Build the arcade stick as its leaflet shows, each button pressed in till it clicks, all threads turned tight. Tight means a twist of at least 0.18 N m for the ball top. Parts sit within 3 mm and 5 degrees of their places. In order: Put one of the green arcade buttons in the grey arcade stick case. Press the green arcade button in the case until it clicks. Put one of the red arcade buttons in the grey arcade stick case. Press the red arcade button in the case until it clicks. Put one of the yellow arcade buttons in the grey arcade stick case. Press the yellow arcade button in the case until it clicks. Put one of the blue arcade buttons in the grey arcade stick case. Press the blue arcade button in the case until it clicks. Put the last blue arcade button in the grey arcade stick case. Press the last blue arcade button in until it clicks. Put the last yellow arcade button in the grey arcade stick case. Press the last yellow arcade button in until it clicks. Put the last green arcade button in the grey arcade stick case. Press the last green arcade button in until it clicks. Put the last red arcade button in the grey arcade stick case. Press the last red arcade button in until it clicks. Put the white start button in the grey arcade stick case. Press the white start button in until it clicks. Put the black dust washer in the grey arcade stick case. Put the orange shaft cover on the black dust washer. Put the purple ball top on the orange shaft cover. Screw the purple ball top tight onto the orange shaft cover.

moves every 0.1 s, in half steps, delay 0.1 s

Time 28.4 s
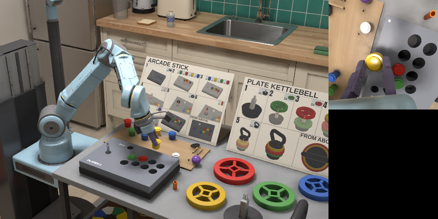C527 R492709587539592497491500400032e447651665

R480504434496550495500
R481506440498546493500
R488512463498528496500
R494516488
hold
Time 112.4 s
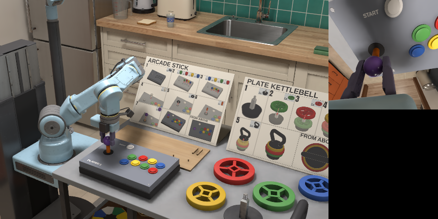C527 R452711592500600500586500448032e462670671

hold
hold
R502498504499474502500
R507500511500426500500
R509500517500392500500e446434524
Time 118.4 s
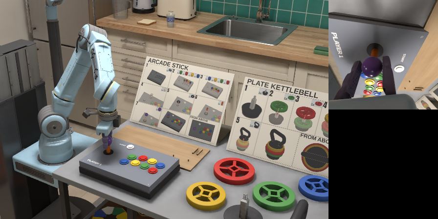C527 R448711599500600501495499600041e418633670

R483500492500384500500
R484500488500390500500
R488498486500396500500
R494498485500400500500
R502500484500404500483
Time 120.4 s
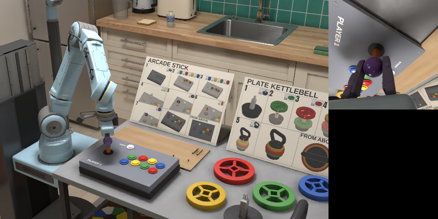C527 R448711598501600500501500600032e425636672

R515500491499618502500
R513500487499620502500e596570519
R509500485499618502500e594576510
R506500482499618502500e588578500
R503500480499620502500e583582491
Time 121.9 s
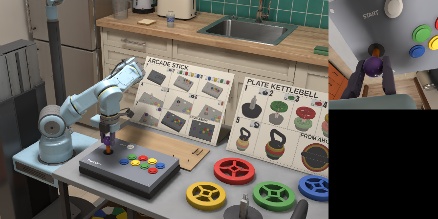C527 R452711592500600500585500448040e463671671

R500500500
R503500502500472500500
R508500509500424500500
R508500516500394500500e448434525
R504500521500382500500e436428524
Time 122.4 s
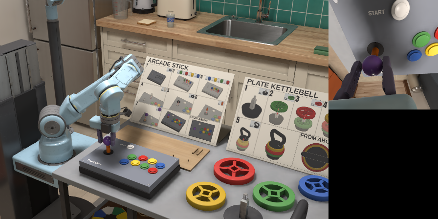C527 R453711593500600500599500483041e456662675

R497500520500384500500e428426517
R491500518500382500500e420424509
R489500517500382500500e413426498
R485500513500382500500e407428489
R483500509500384500500e406436477
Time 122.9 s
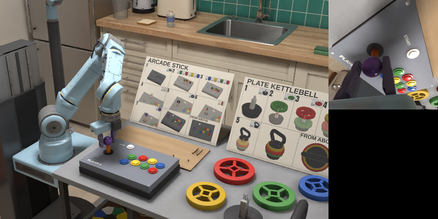C527 R451712598500600501559499581041e434642675

R481500505500382500500e403442468
R479500501498382499500e407450460
R481498495498384499500e416462458
R483498492500386500500
R484500488500388500500
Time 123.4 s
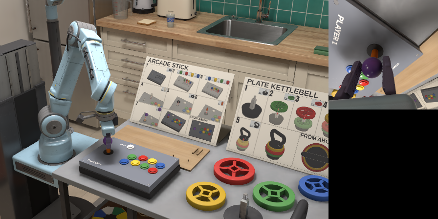C527 R446711598500600500452500588041e410630665

R488500486500394500500
R495500486500400500500
R499500484501404498483
R501500488501440498500
R502500497500478500500
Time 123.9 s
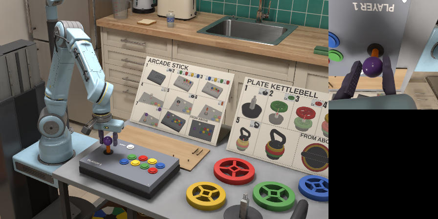C527 R444711594500600500401500513038e405628659

hold
R502500501500506500500
R502500507500540500500
R504500511500580500500e509502515
R507500513500602500500e517504521
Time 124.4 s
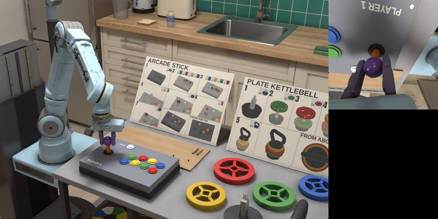C527 R444711595500600500404500529032e406628660

R510500513500612500490e532508527
R513500510500616500500e547516534
R515500507500618500500
R518500504500618500500
R518500499500618503500
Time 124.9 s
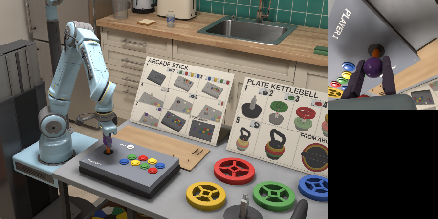C527 R447711598501600500479500598032e420633670

R516500495500618503500
R516500489500620500500
R514500485498622499500e599572519
R511500483499620502500e595578511
R508498481499620502500e590580499
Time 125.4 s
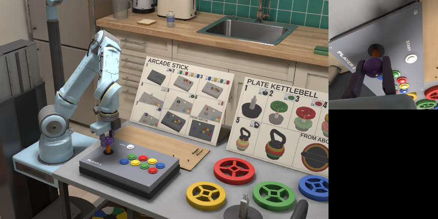C527 R451712597500600501579499561032e445651676

R503498480499618502500e581580490
R499498479499620502500
R496498479498620503500
R494498482498594503500
R495498491499544502500
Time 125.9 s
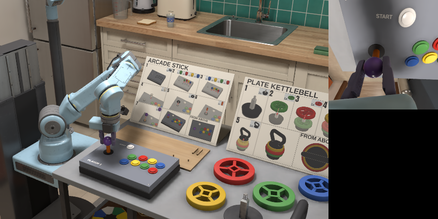C527 R452712593500600501591500458032e462670672

hold
hold
R496498495499500502510
R498498496499500502509
hold
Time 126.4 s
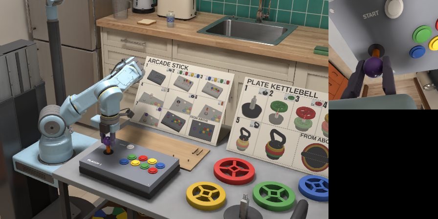C527 R452712592500600500585500448040e463671671

hold
R500498500500492500500e500500500
R505500506500450500500e481474511
R510500513500406500500e457442522
R506498518500386500500e440428525
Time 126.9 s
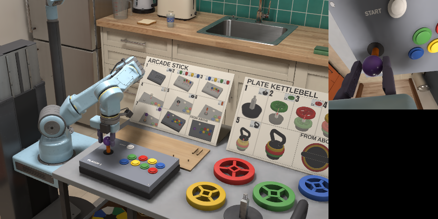C527 R452712593500600500596500472041e459665674

R501500518500382500500e428424520
R494500521500382500500e422424513
R490500520500382500500e415424505
R486500515500384500500e414428494
R484500511500384500500e410432483
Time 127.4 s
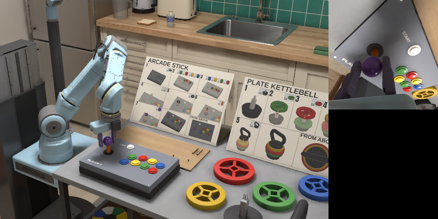C527 R451712598500600500567500575041e437644676

R482500506500384500500e405438472
R479500504500382500500e403446465
R478500498501382498500e409456457
R482500494501384498500
R485500491498386499500
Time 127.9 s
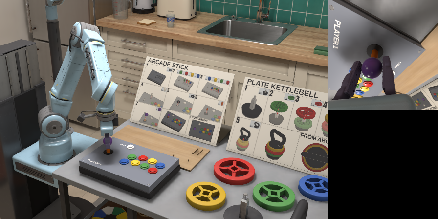C527 R446712599500600501462499593041e412630666

R486498489498392499500
R491498485500398500500
R498500483500400500500
R501500486500420500483
R501500493500460500500
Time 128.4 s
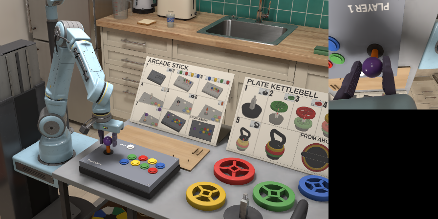C527 R444712595500600500402500519041e405628659

R501500498
hold
hold
hold
R502500504500520500500
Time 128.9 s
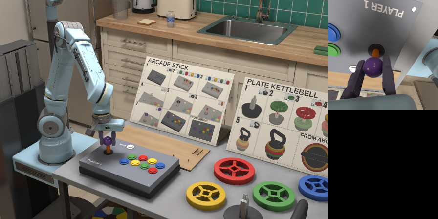C527 R444712594500600500400500509033e405628659

R504500508500560500500e505500509
R506500512500592500500e513502515
R509500512500608500500e526508525
R511502511500612500500
R514502508500616500500
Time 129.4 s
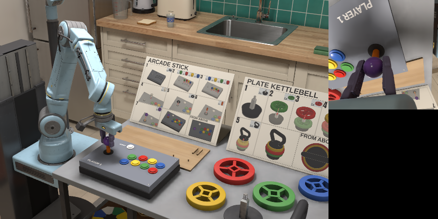C527 R445712597500600500439500579032e411630664

R516500505500616500500
R517500501500618500500
R518500496499620502500
R516500492500620503500
R514500488499620502500e601568523
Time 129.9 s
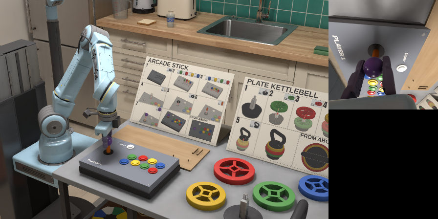C527 R450712598500600501545499589033e432641675

R512500484497618500500e596574514
R509500482497620500500e592578503
R505500481499622502500e586582494
R500500480499620502500e578582485
R496500479499618502500e568580477
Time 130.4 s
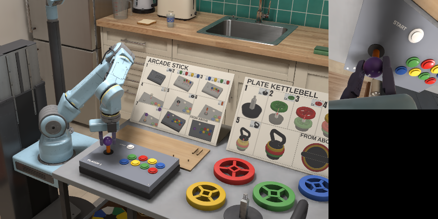C527 R452712594501600501600499498032e456661675

R492498481499610502500e557574473
R493498487499570502500e535548481
R495498494499524502500e512518491
R496498495499504502500e502502497
hold
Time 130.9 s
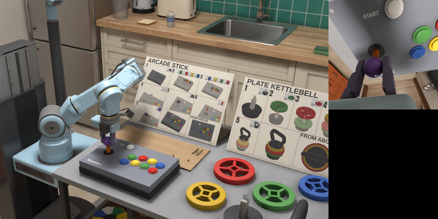C527 R452712592501600501585500448032e463672671

hold
R497498498499500502510
R498498496499500502508
hold
hold
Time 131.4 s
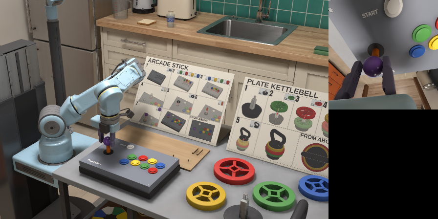C527 R452712592500600500585500448041e463672671

R500500500500492500500
R505500506500450500500
R509500512500404500500e456440524
R506500518500384500500e440428525
R501500518500382500500e430424522
